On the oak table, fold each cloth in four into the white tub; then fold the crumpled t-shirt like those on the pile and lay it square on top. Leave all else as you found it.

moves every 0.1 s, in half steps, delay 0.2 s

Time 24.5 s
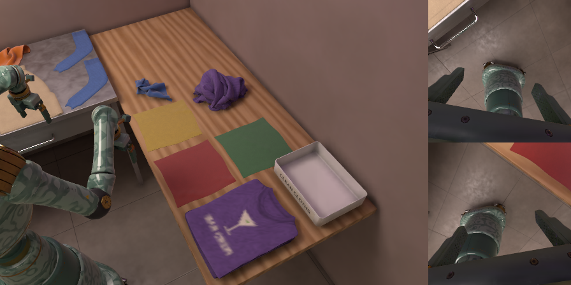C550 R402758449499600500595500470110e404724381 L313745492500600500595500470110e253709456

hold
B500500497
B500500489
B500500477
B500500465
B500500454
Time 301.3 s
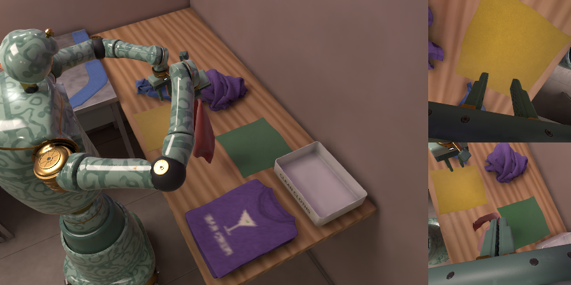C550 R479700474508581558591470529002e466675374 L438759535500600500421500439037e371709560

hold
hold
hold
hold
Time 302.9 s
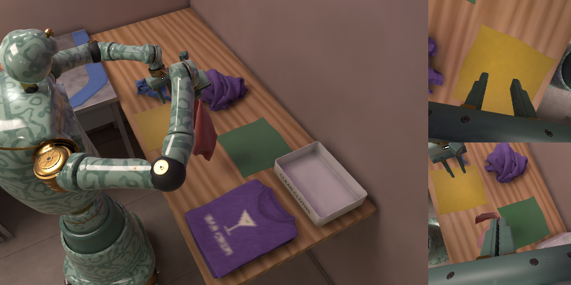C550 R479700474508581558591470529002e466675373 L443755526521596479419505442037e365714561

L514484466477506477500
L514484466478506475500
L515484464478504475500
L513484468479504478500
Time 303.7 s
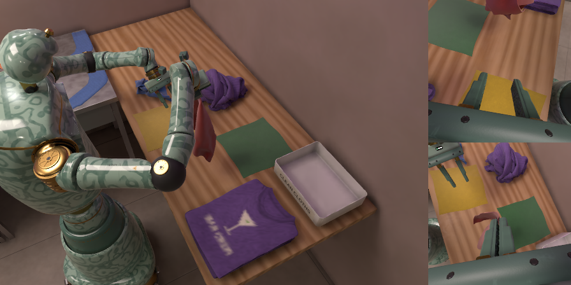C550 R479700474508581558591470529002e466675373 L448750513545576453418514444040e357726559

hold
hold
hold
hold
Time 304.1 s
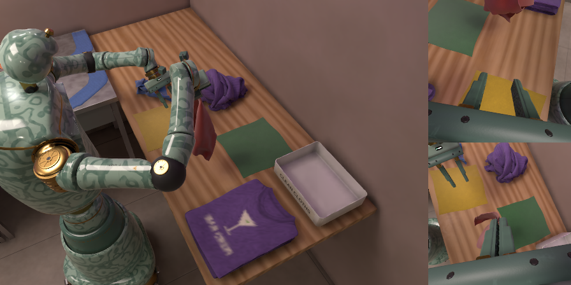C550 R479700474508581558591470529002e466675373 L448750513545576453419514444040e356726559

hold
hold
hold
hold
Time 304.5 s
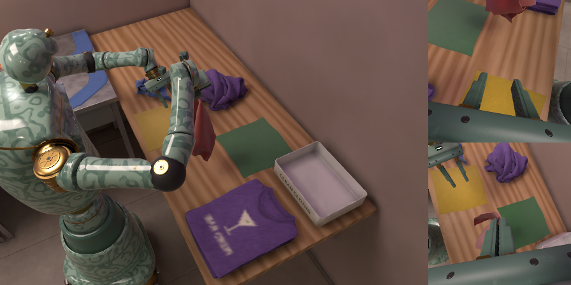C550 R479700474508581558591470529002e466675373 L448750513545576453419514444040e356726559

hold
hold
hold
hold
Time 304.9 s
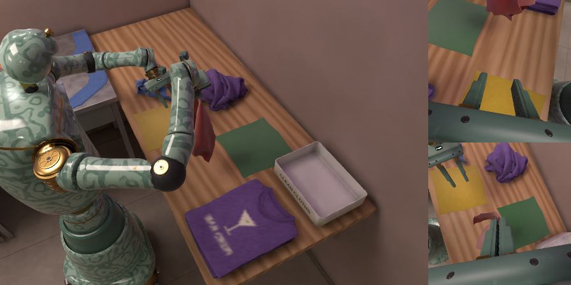C550 R479700474508581558591470529002e466675373 L448750513545576453418514444040e356726559

hold
hold
hold
hold
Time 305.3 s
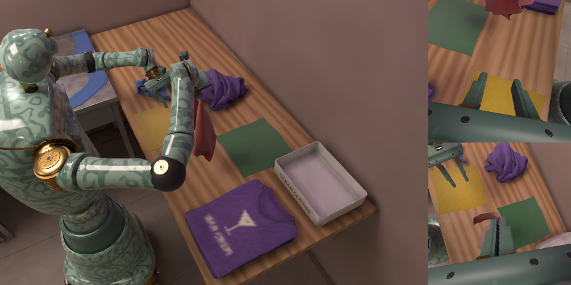C550 R479700474508581558591470529002e466675373 L448750513545576453418514444040e356726559

hold
hold
hold
hold
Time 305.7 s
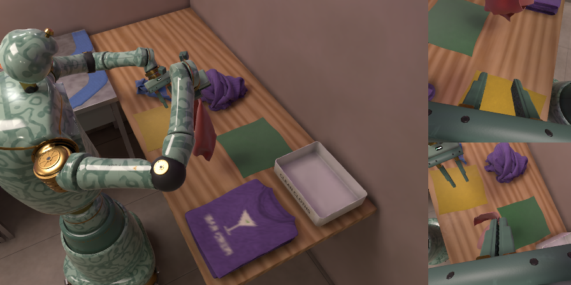C550 R479700474508581558591470529002e466675373 L448750513545576453418514444040e356726559

hold
hold
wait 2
L500498483495486497500
L499494467491474491500
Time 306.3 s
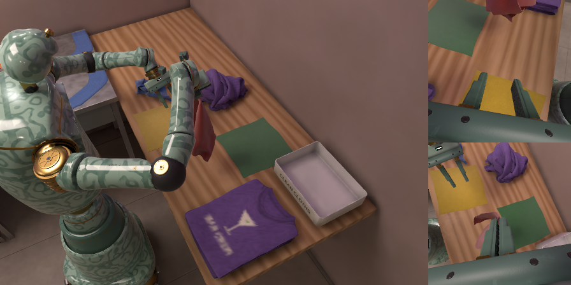C550 R479700474508581558591470529002e466675373 L448750513545576453418514444040e356726559

L498492462491468489500
L496492463491466489500
L496492463490466490500
L496492463490466490500
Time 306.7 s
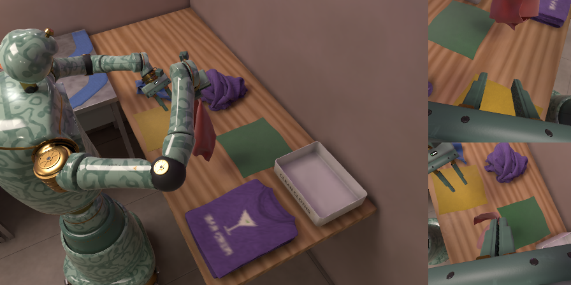C550 R479700474508581558591470529002e466675373 L448749508556571457429514431040e353729557

L498492462490468490500
L496492463490468490500
L496492463491466491500
L498492464492466490500
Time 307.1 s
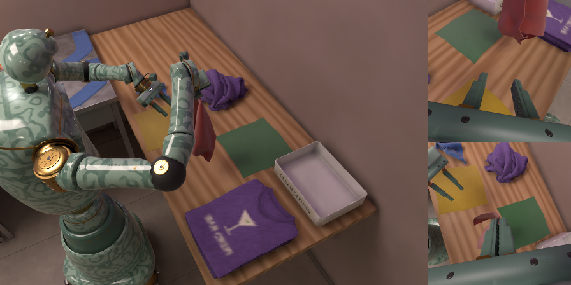C550 R479700474508581558591470529002e466675373 L448748501570564468449513415040e351736553

L510492465492468490500
L521494463491470491500
L525494464491472491500
L525494464491472491500
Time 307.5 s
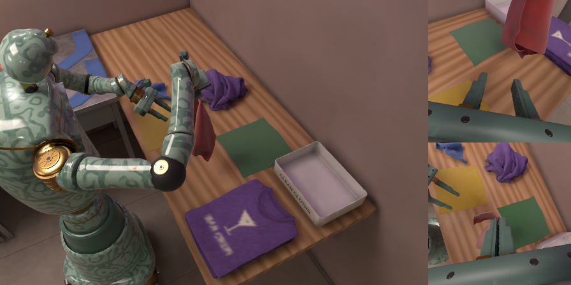C550 R479700474508581558591470529002e466675373 L448746493580557482472510405040e353746542

L524494463491472491500
L524494463494472491500
L525494464494472491500
L523494467493474493500
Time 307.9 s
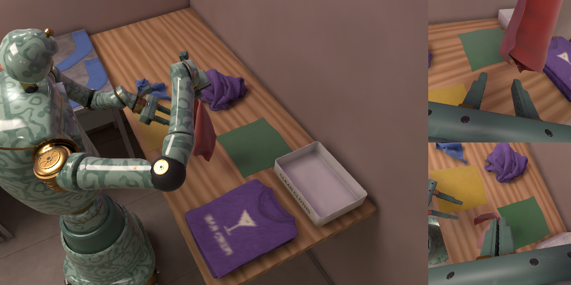C550 R479700474508581558591470529002e466675373 L453745487585552494490505401040e359754526

L513496478495484494500
hold
hold
hold
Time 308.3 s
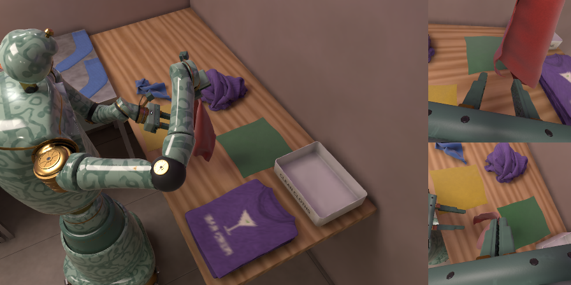C550 R479700474508581558591470529002e466675373 L458744479588547509510500401040e363758512

hold
hold
hold
hold
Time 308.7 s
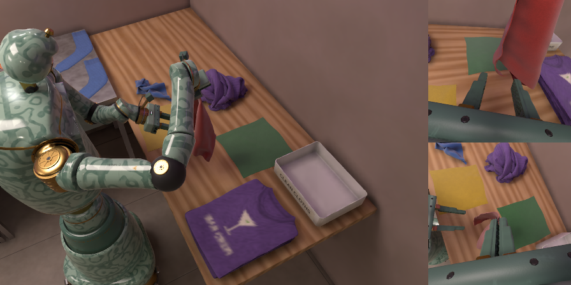C550 R479700474508581558591470529002e466675373 L458744479588547509510500401040e363758512

hold
hold
L510506497500500500507
L520512492500500500512
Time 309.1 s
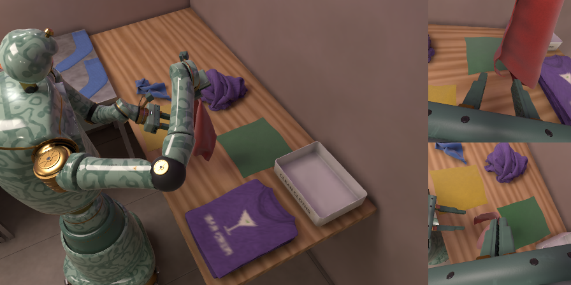C550 R479700474508581558591470529002e466675373 L458744479588547509510500401040e363758512

L527514490
L529514491
L529514496500500500500
L531516505500500500496
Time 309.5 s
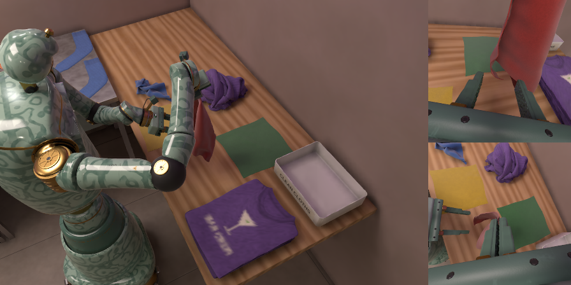C550 R479700474508581558591470529002e466675373 L463747478588547509510500401052e365757511

L533518509
L533516509
L519510504500500500500
hold
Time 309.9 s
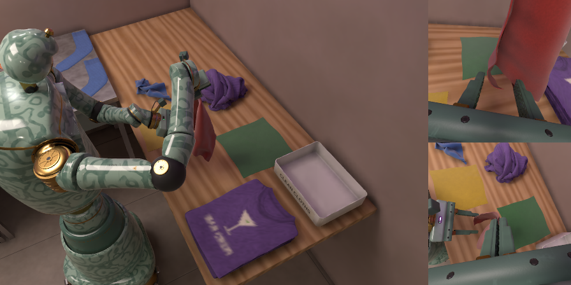C550 R479700474508581558591470529002e466675373 L470750479588547509510500401048e368756511

hold
hold
L500500500
L500500500500500500490
hold
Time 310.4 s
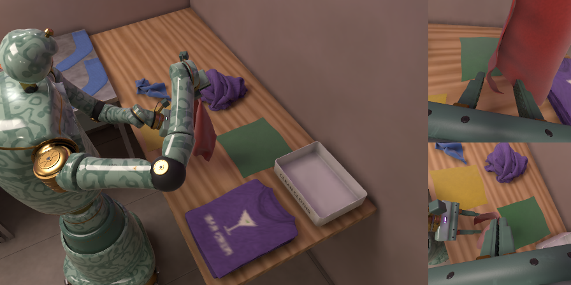C550 R479700474508581558591470529002e466675373 L471751479588547509510500401048e369755512

hold
hold
L500498500500500500491
hold
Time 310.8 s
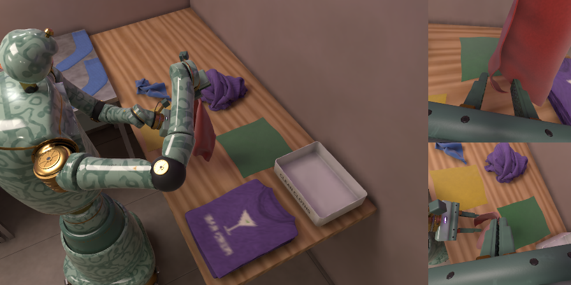C550 R479700474508581558591470529002e466675373 L472751479588547509510500401038e369755512

hold
hold
L498500499500500500490
hold
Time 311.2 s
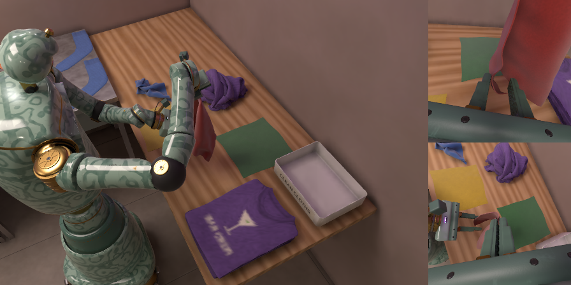C550 R479700474508581558591470529002e466675373 L472751479588547509510500401029e369755512

hold
hold
L500498500500500500491
hold
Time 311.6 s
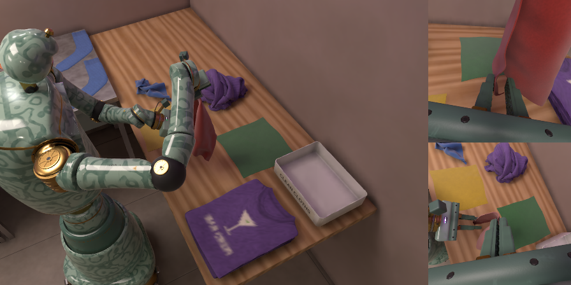C550 R479700474508581558591470529002e466675373 L472751479588547509510500401019e369755512

hold
L497500500
hold
hold
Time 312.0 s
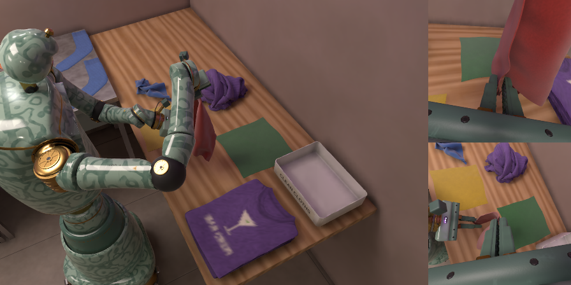C550 R479700474508581558591470529002e466675373 L472751479588547509510500401010e369755512

hold
hold
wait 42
L500498500500500500495
L500498500500500500495
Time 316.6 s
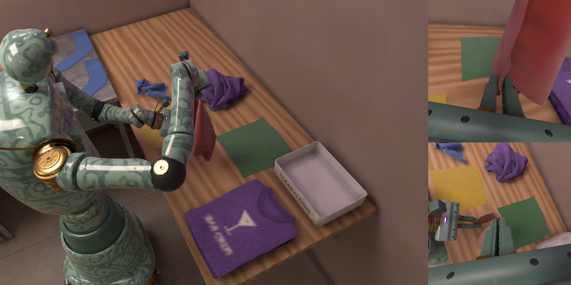C550 R479700474508581558591470529002e466675373 L471751479588547509510500401010e369755512

hold
hold
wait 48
R505504486 L497496505508508506500
R513510475503502500500 L494494513515516513500e515486530
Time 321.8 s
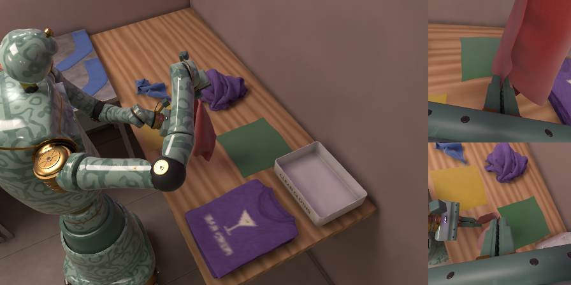C550 R479700474508581558591470529002e466675373 L472751479588547509510500401002e369755512

R517514468 L493492517519518515500e519482535
R517514468 L493492517519518515500e518480530
R515514469503500500500 L493490517519518515500
R515514469 L491490516519518518500
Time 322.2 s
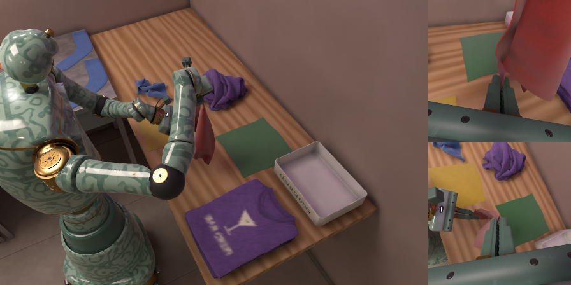C550 R481702470509580559591469528002e466677369 L471750481585552506501509400002e372753516

R513518468503502500500 L492488514519518518500
R512518469 L494486513519518515500
R508520471 L492486511519520515500
R508520471503502500500e489508468 L489484512520520517500
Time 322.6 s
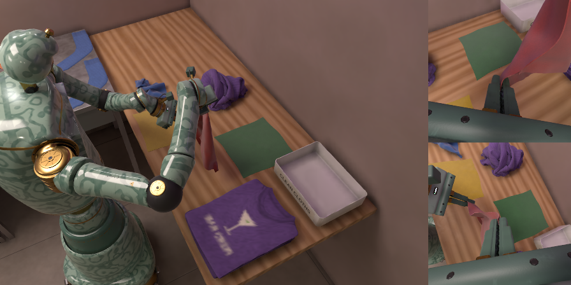C550 R485706463510579560591469527002e464680362 L469748485578563503484523404002e375748521

R508522471 L490484510519518518500
R509522470503500500500 L491484509517518517500
R506522470503500500500 L491482506519518515500
R502524472 L489480505519518515500
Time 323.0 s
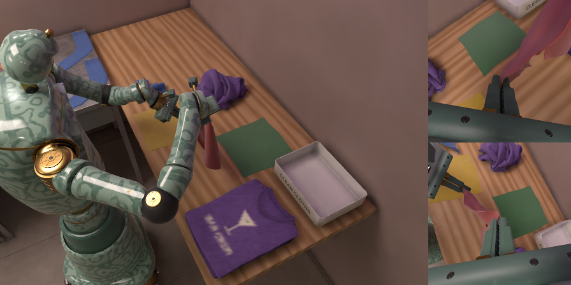C550 R487710457510578561591468525002e462683356 L467745487570571501468533411002e380744524

R500526473503502500500 L488478504520518517500
R500526473 L489480502519518515500
R498528472 L489480502517518517500
R500526473501500498500 L489478502517518517500
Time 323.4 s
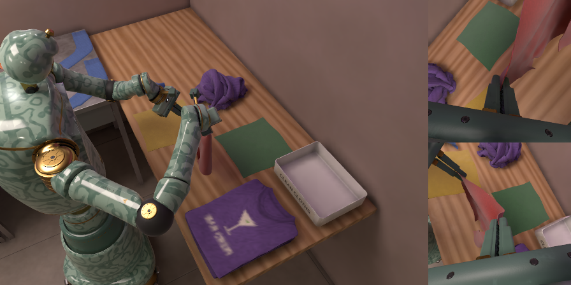C550 R487716451511577563591467524002e459686350 L465741488562579503452540422002e385739525

R496528475503502500500 L488476499520518517500
R493528475503502500500 L489476495520518517500
R490530476 L487476494520518517500e531444515
R492530477503500500500 L487476494519518515500e530428526
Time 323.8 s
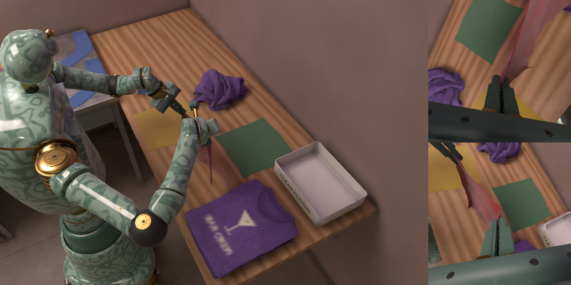C550 R487722446512576564591467523002e456689344 L463736488553585506437543435002e391732525

R492532477503502500500 L488474496517518517500e528420530
R492530477 L488476496516516516500e526422523
R494518484 L491484499512510511500
hold
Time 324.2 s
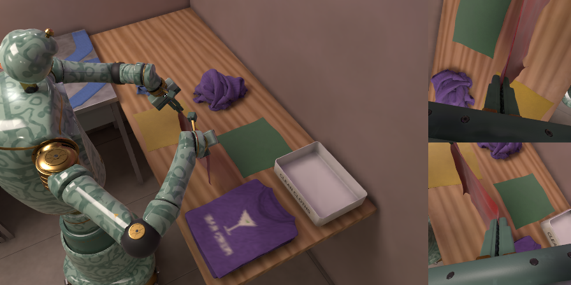C550 R485727441512574566591466522002e451691338 L461732487545589511426543449002e397719529

R500500500
hold
hold
hold
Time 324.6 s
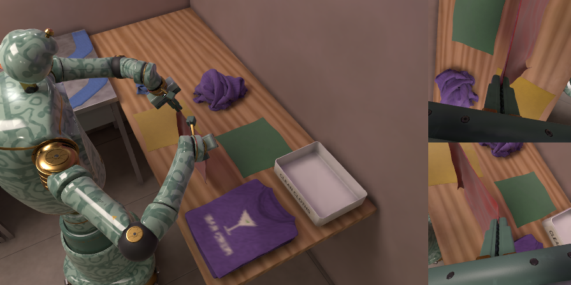C550 R485730440513574566591466521002e450691337 L460730486541590513422542455002e399712531

hold
hold
hold
hold
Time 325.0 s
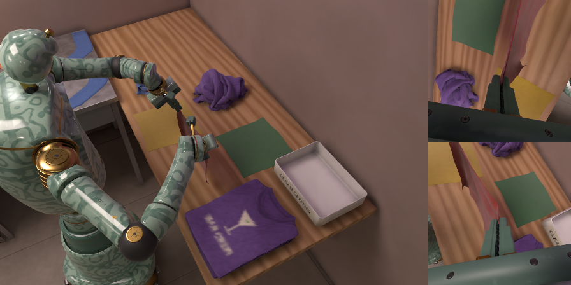C550 R485730440513574566591466521002e450691337 L460730486541590513422542455002e399712531

hold
hold
hold
hold
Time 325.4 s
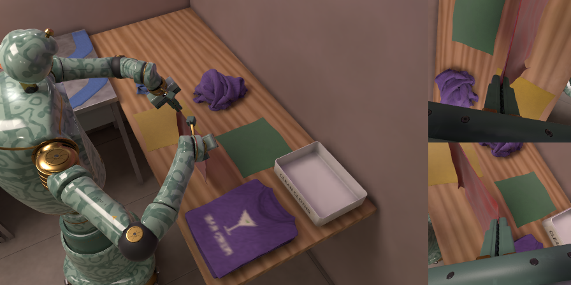C550 R485730440513574566591466521002e450691337 L460730486541590513422542455002e399712531

hold
hold
hold
hold
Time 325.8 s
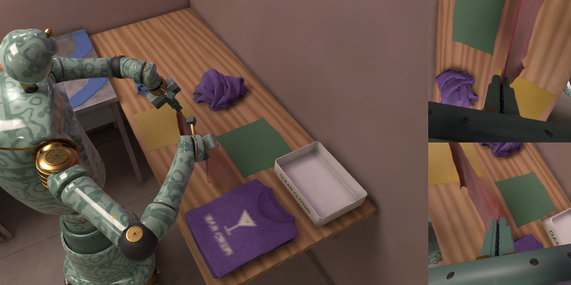C550 R485730440512574566591466521002e450691337 L460730486541590513422542455002e399712531

hold
hold
hold
hold
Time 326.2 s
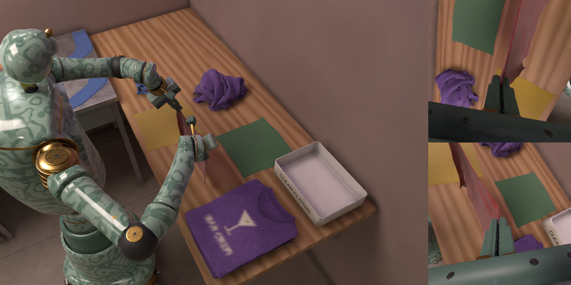C550 R485730440512574566591466521002e450691337 L460730486541590513422542455002e399712531

hold
hold
hold
hold
